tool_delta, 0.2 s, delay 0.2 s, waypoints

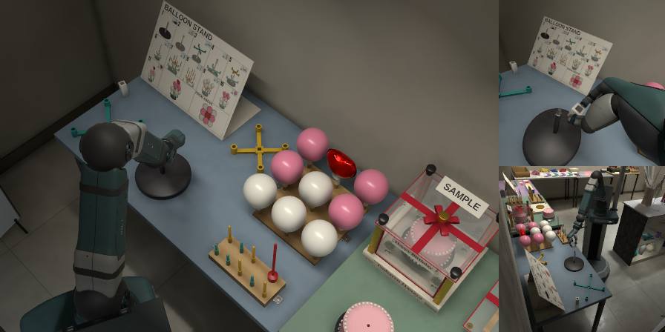R -234 1410 1058, -31 91 26, 64 0 77, 6, tips 22 32 124, 16 62 125, 7 45 63. Base. Camera 1597, 1 82 58, 100 -1 0

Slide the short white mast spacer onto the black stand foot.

R540500507502500494494t497524491i504477491m500500500 B500500500
